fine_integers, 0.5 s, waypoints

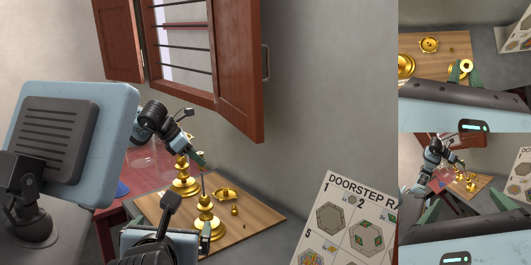R 405 -57 361, 20 94 -28, 96 -24 -11, 110. L 506 399 272, 61 4 -79, 7 -100 0, 18. Base. Camera 420 -587 718, 9 94 -34, 99 -12 -9
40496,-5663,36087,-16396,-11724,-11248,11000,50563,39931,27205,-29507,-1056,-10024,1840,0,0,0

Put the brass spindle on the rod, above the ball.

40483,-5670,36091,-16396,-11724,-11250,11000,50531,39860,23184,-29508,-1046,-10038,864,2,0,0
